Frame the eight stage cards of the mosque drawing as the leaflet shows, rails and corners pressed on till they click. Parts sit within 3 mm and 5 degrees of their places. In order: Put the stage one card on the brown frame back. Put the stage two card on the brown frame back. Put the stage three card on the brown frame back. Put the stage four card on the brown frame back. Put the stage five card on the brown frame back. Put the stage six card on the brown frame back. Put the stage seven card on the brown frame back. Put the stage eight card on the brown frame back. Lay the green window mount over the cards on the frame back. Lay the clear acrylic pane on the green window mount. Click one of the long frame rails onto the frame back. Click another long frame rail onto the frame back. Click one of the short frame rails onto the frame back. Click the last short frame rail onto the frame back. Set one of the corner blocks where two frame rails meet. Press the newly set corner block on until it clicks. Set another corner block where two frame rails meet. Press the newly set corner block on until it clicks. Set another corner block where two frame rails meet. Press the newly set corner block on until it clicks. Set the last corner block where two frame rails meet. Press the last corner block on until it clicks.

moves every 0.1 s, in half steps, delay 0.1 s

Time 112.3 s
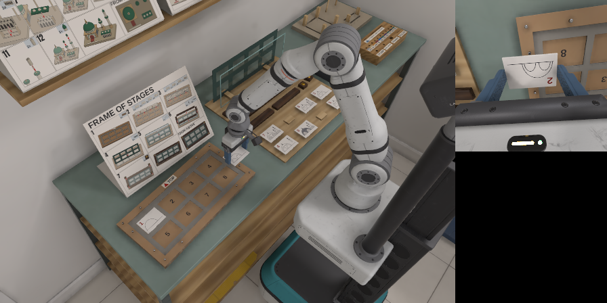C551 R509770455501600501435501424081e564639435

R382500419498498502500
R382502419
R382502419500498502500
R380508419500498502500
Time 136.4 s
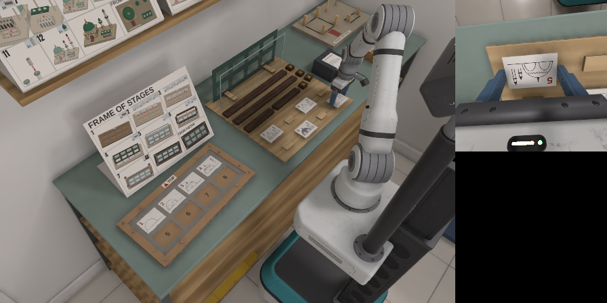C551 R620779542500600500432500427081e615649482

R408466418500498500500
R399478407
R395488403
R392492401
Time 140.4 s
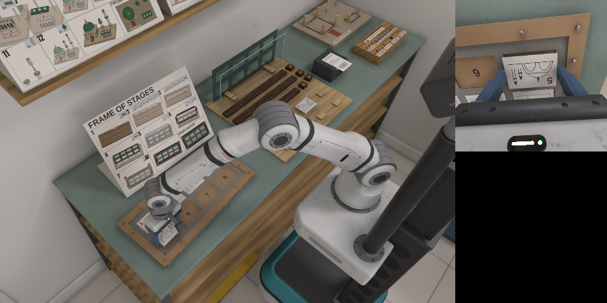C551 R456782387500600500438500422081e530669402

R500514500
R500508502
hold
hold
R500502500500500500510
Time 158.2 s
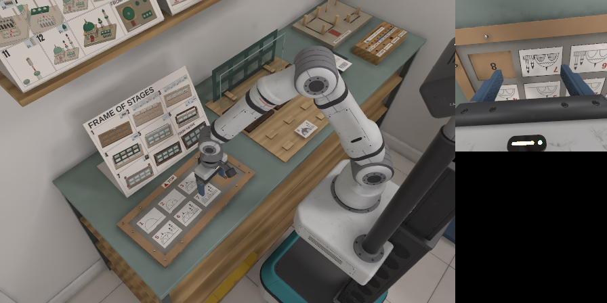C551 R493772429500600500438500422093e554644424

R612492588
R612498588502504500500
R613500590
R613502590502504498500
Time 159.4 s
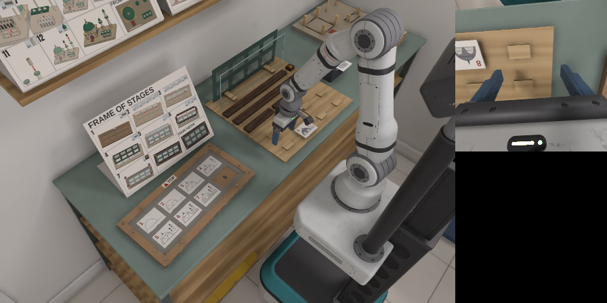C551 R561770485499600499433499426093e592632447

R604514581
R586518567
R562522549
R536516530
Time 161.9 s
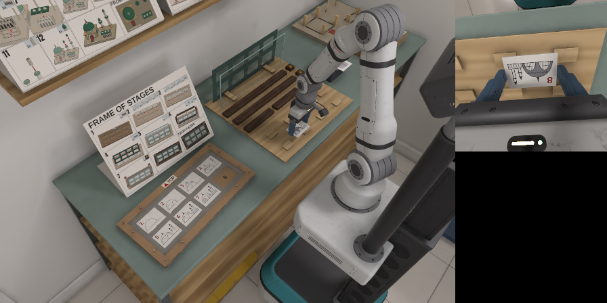C551 R569773492500600501433501426081e592634452

R375496411498496502500
R377498411498496502500
R376498413498496502500
R376500413498496502500
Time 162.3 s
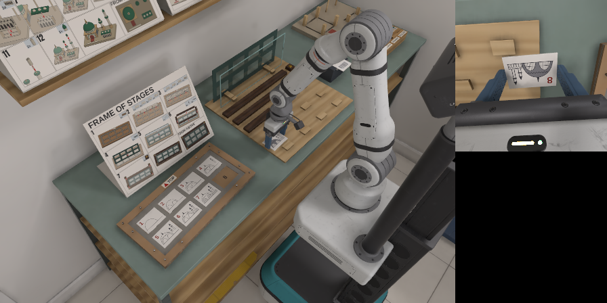C551 R546772475501600500435501424081e582634443

R376500413498496502500
R378500413498496502500
R378504415
R388516420498498502500
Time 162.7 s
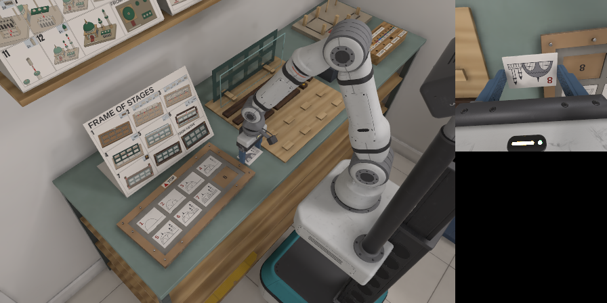C551 R522772458501600500437501423081e570637436

R404530432
R439542459500498502500
R472546481
R493532495
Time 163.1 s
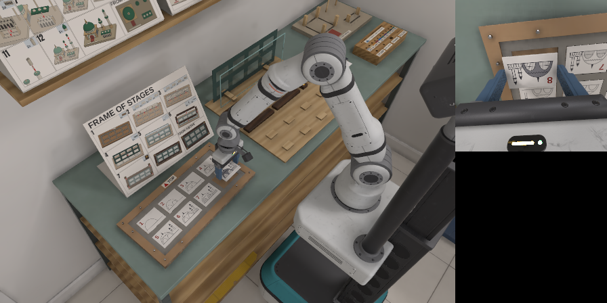C551 R503777444500600500437501422081e557643431

hold
hold
hold
hold
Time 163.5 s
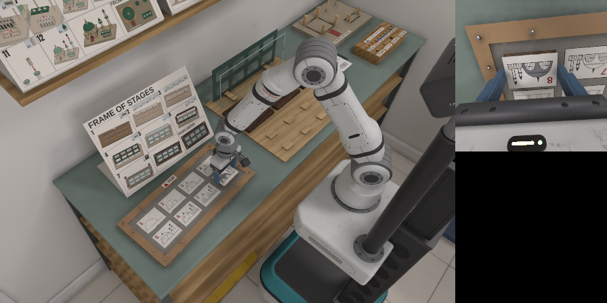C551 R502781444500600500438500422081e554645432

R500510502
R500518502
R498520502
R498514500
R500508500
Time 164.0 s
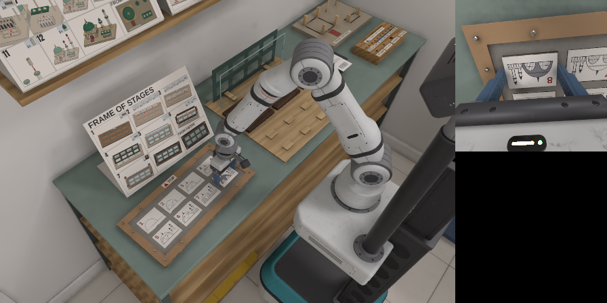C551 R502784444500600500438500422081e552647432

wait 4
R500500500
hold
hold
hold
R500500500500500500510
R500500500500500500505
hold
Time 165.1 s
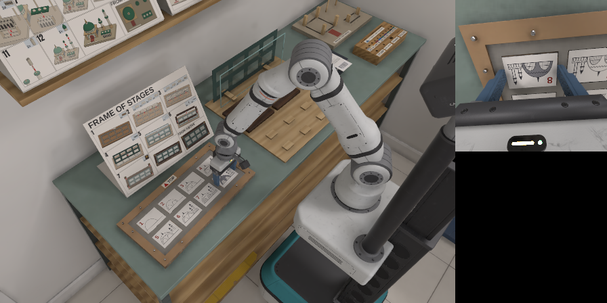C551 R502784444500600500438500422081e551647432

hold
R500492500500500500460
R500474498500500500460
R502448502500500500460
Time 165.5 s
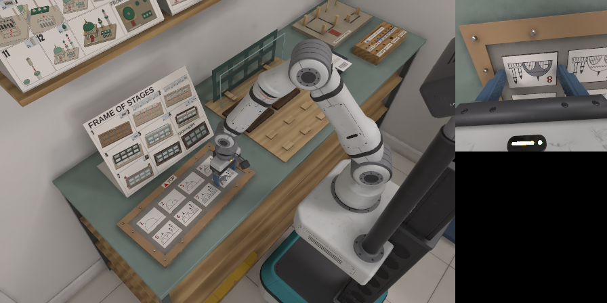C551 R502784444500600500438500422078e551647432

R505416511500502500460
R508396531500508500467
R513392559500518500500
R518406587500526498500
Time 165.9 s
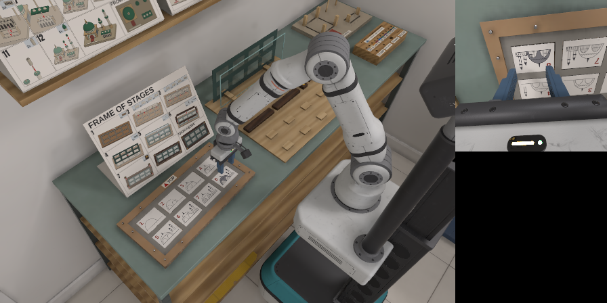C551 R503769446500600500436500423042e562640431

R522428610500534498500
R524446624500540500500
R527460630500544500500
R527466632500548500500
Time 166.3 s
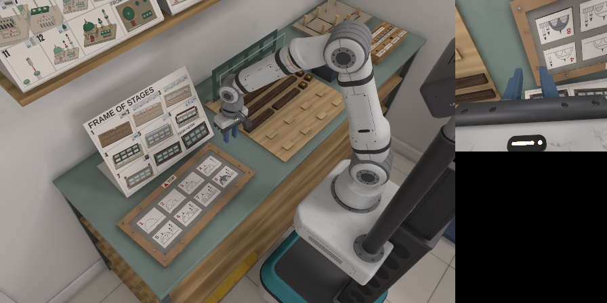C551 R506754467500600500421500439027e572636437

R527472634502550498500
R525472634502552498500
R525474634502554500500
R525474634502556500500
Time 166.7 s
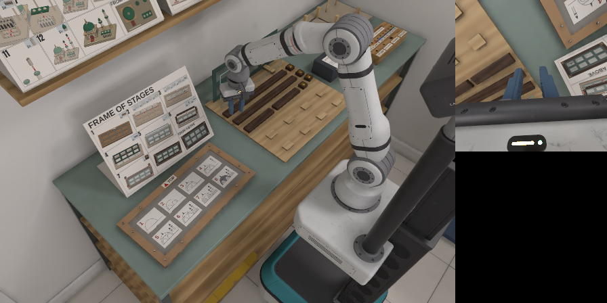C551 R511747493500600500405500469027e574638447

R525476634500558500500
R523476636500558500500
R523478636502556500500
R525480634502556500500
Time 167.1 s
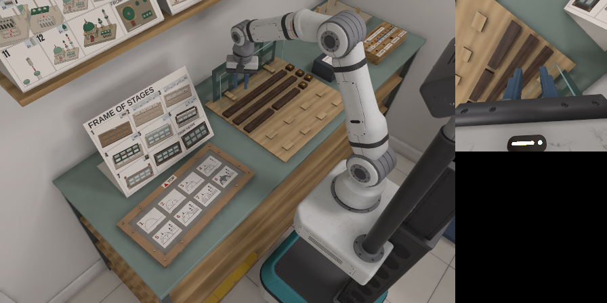C551 R516742520500600499400500509027e573643459

R525480632502554500500
R523482634502552500500
R521486636502548500500
R521492631500544500500
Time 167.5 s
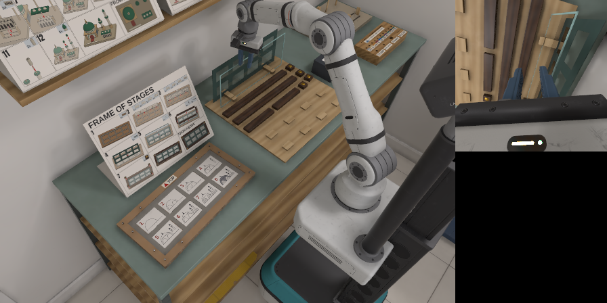C551 R520738547500600500411500545027e571653474

R518498621500536500500
R513504601502526500500
R506508574502514500500
R503508546
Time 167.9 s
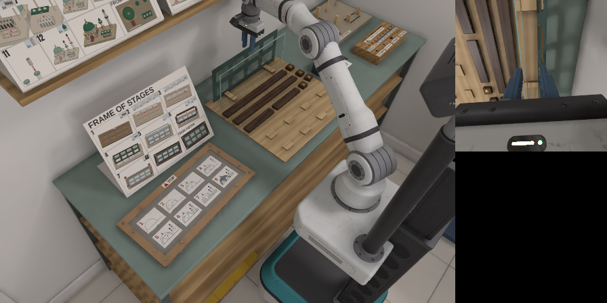C551 R523737572500600499425501567027e569671492

R500504522
hold
hold
hold
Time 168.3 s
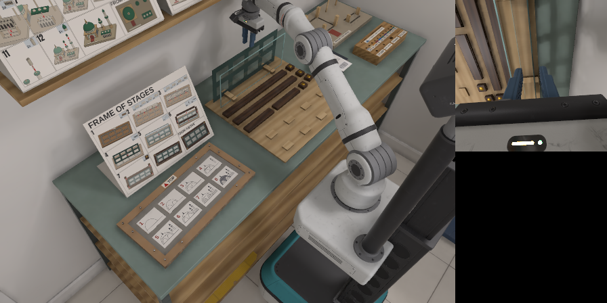C551 R523738578500600500427500568027e568680497

R500522500
R502542500
R502550500
R500538500
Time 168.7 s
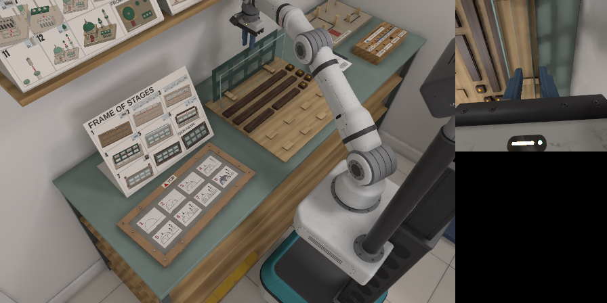C551 R523742578500600500427500568027e568680497

R500522500
hold
hold
R500500498500502500474
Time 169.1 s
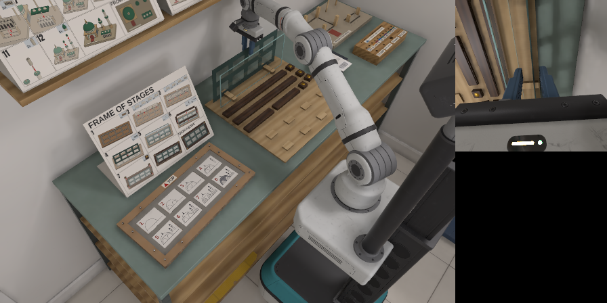C551 R523747578500600500427500568027e568680497

hold
hold
hold
hold
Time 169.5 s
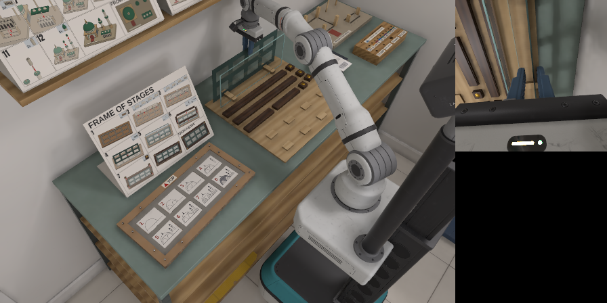C551 R523747578500600500427500569013e568680497

hold
R500496500
R500486500
R500474500
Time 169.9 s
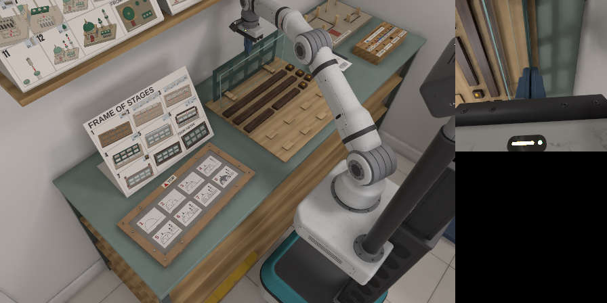C551 R523747578500600500427500568001e568680497

R502464500
R502462500
R500474500
hold
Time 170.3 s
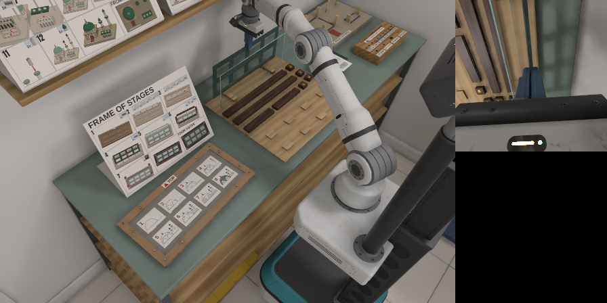C551 R524741578500600500427500568001e568679497

hold
hold
hold
R498496502511502507500
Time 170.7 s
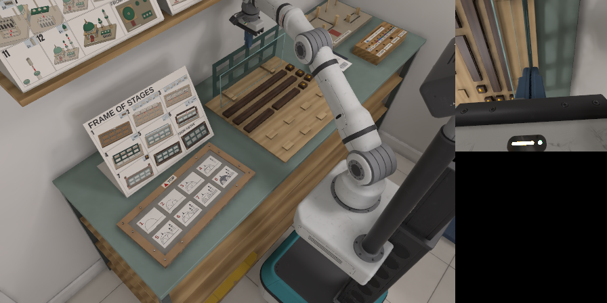C551 R523740578500600500427500569001e568679497

R494490501524506513500
R499478488536508520500
R503468473543506521500
R509450455547504523500
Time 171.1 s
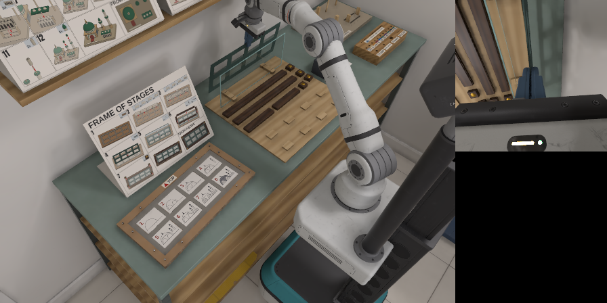C551 R523738577491598517431481570001e571667489

R513430436547502523500
R513412418543500523500
R510400410537500522500
R506398407530496517500
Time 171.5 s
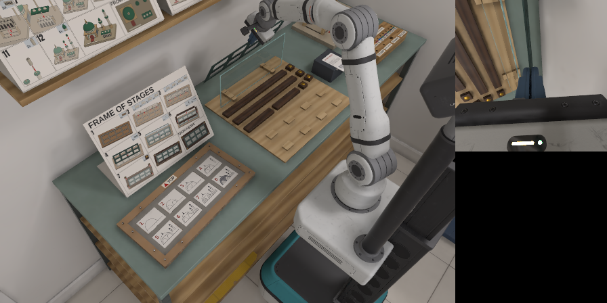C551 R525723564476585547437449560001e583642465

R503400403525490511500
R498408396522480502500
R494420388519472490500
R487442381517462472500
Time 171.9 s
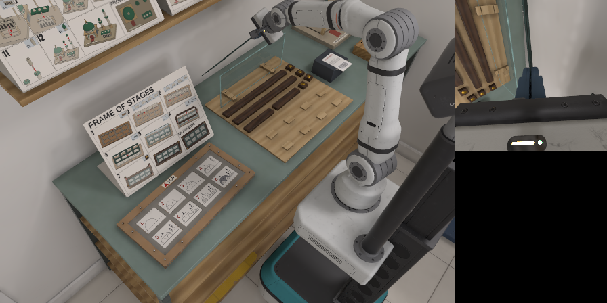C551 R526704544466574558436436543001e596630441

R482464377515452458500
R481488381515448450500
R479506388514448446500
R476522392514448442500
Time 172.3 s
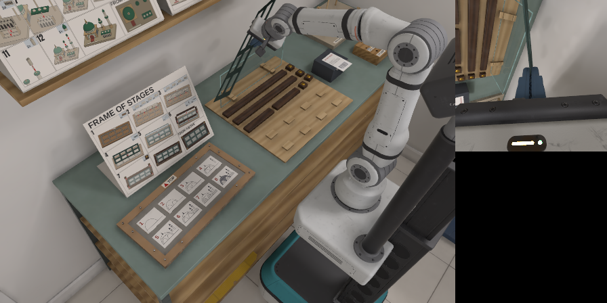C551 R523698519468576556412454511001e605627425

R470534395516448442500
R466544393518448444500
R462550394520446445500
R458554392522446447500
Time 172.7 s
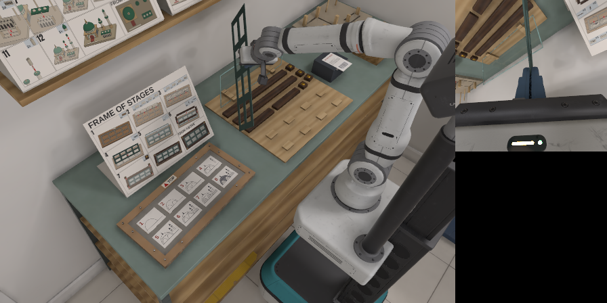C551 R518705498478579557404492474001e607627421

R456558392527446451500
R456560392529446452500
R458560394531446456500
R458560394534444460500
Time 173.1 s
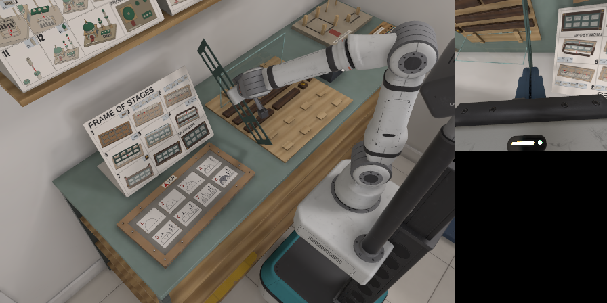C551 R510716476482574565424532443001e601627422

R458562394536444462500
R458564394536442464500
R458564394536442466500
R462564394539440469500
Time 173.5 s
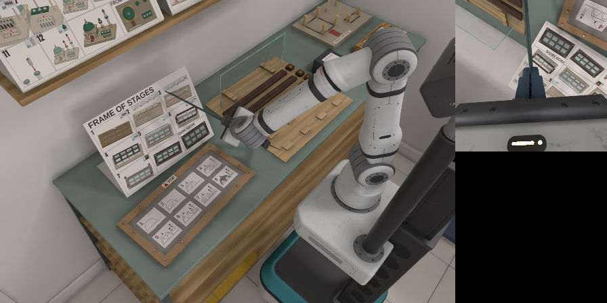C551 R502729455472562573463563432001e589629418

R462564392539440473500
R461566388540440475500
R461568386540440477500
R463566387538442482500
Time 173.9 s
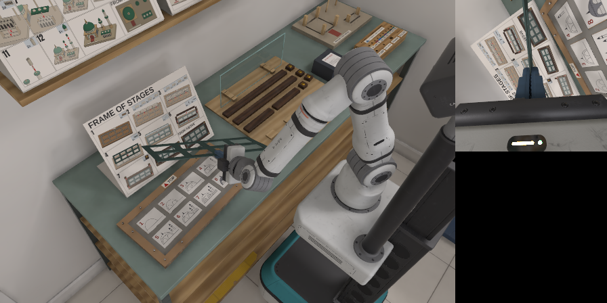C551 R494741432451548573503584446001e574634408

R466564395535446486500
R470554413529454491500
R477544434522466496500
R484542464514480500500
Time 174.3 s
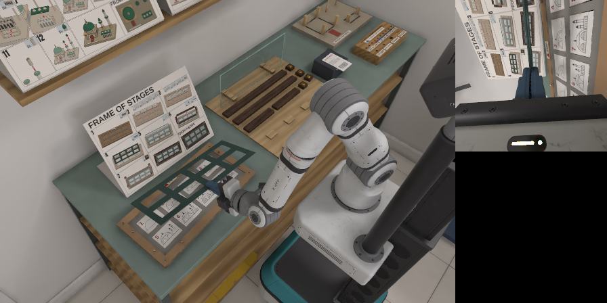C551 R488753413430537561526593473001e561644393

R489548487509490505500
R490554501507496507500
R492556505507500509500
R494550505507500509500
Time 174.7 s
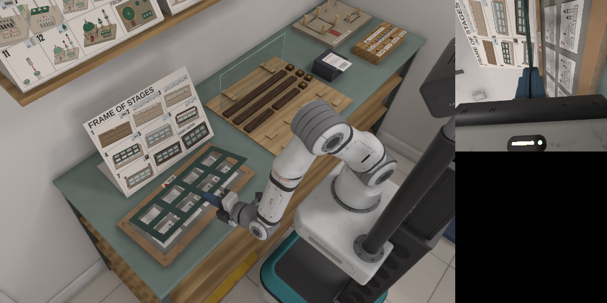C551 R486763410425531559524595481001e551653386

R496542504505500508500
R498524504
hold
hold
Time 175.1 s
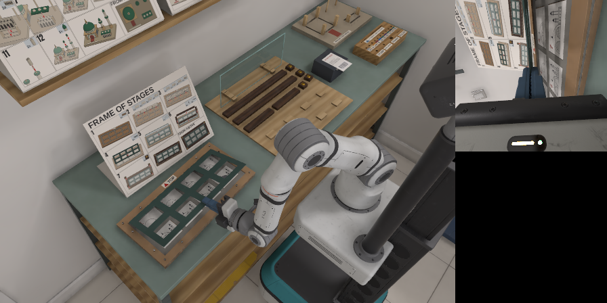C551 R485770411424526560520597484001e543663382

hold
R498506500502500500500
R496514500504500498500
R494518501
R494516503502502498500
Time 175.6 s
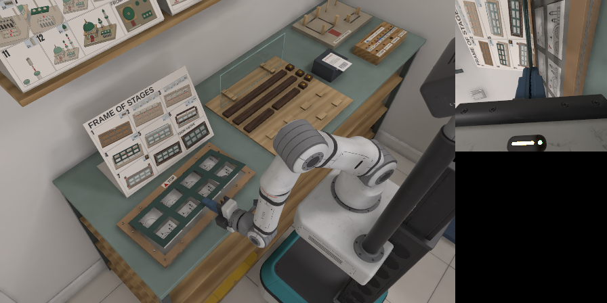C551 R485772411424526560521597485001e542664382

R496510502
R496506502
hold
R498502502
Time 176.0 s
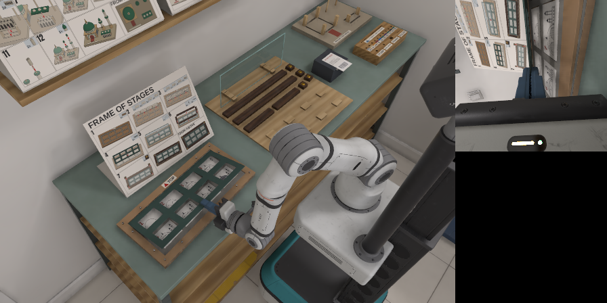C551 R484774411425526561521597485001e540667381

hold
hold
R500500502500500498521
hold
hold
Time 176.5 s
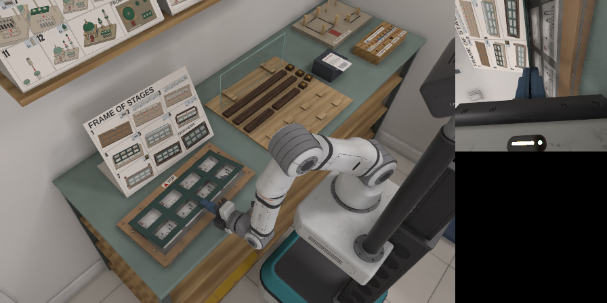C551 R484774411425526561521597485001e540667382

hold
hold
hold
R498502500495500494514
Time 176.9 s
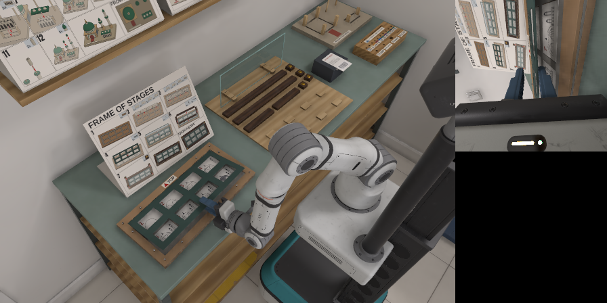C551 R484774411425527561522596485022e540667382

R494504505486500483500
R493506507477500472500
R495508507470500463500
R498512504467500457500
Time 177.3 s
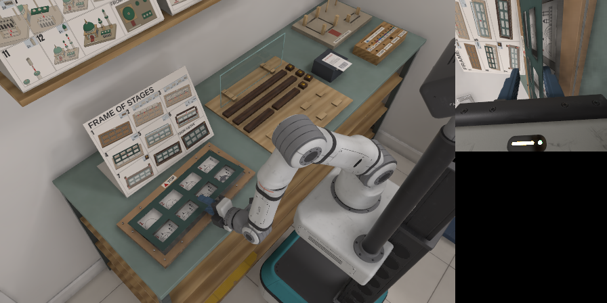C551 R483775412429539558532592477036e542661386

R500512502465500454500
R502512500463500454500
R506510497463500456500
R508508495465500458500
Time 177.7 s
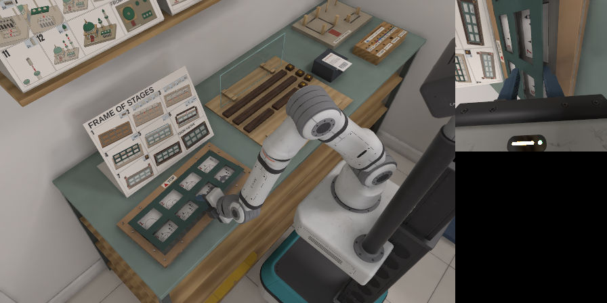C551 R483778412446571545557570457036e549651398

R509506493470500463500
R509496489477498472500
R511482489486498483500
R511476491
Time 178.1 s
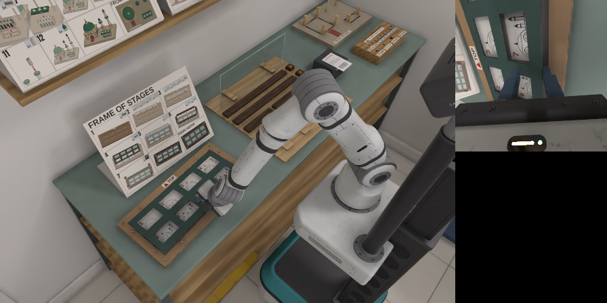C551 R485779411466590528571544445036e552647405

R508484497
hold
hold
R500500500
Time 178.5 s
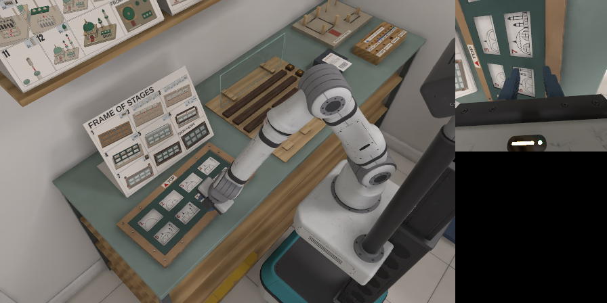C551 R486775410469591526573540445036e555645406

R498498498500500500464
R485496494
R470492485
R445492474500504498500
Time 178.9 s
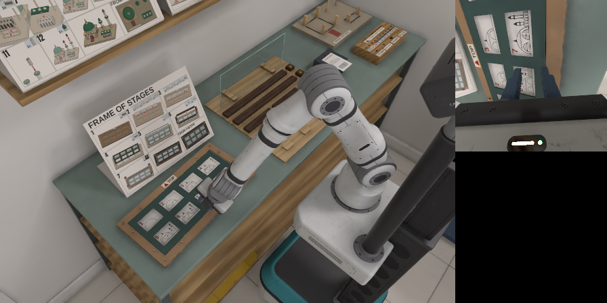C551 R485775409469591526573540445026e555645406

R426494464499508492500
R408498454496512482500
R399502447491512475500
R395510441483506472500
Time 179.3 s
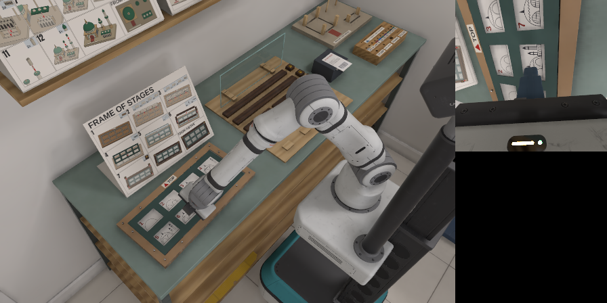C551 R471774402475593527572536441000e547651402

R399516439475500473500
R409520444471496477500
R424520450472492483500
R444516464477492491500
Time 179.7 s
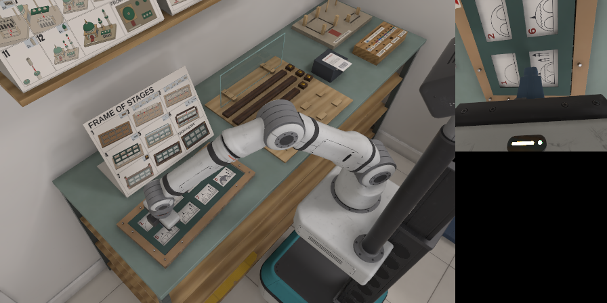C551 R451777390495599513576513436000e531669400

R463510476481494494500
R481504488
R494502497496498500500
hold
